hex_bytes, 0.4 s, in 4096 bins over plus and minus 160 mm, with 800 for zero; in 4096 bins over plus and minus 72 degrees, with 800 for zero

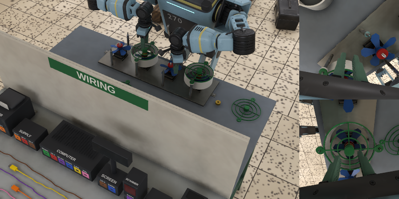R -12 1270 1612, 0 100 1, -33 1 -94, 40. L 147 1291 1425, 0 100 0, -8 0 100, 17. Base. Camera 1445, 1 73 69, 100 -1 0

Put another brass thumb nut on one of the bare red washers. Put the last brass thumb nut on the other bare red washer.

800800800800800800A35800800800800800800D9286974084A
